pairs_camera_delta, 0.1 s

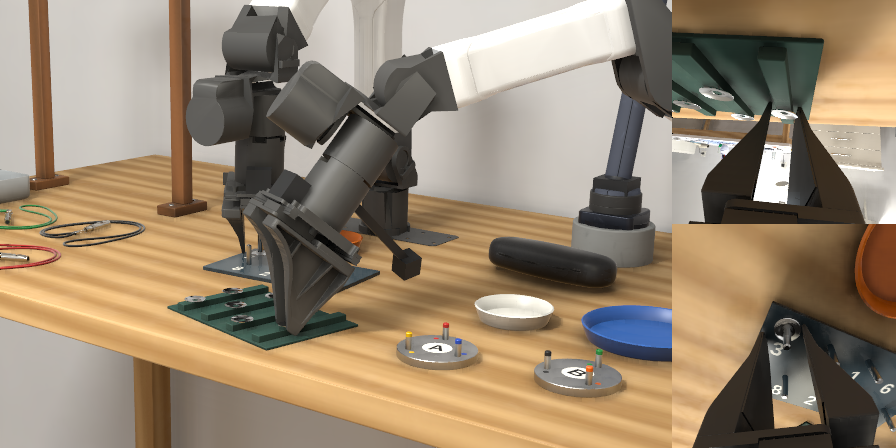R -96 24 1366, -4 97 26, 100 3 6, 31. L -42 92 1081, -57 82 -10, 46 21 -87, 21. Camera 350, 2 -97 -22

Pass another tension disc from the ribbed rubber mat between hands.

R: position x=+0 y=+0 z=+0 grip=+5 | L: position x=+0 y=+0 z=+0 rotation rx=+0.1 ry=+0.0 rz=+0.0 grip=-2
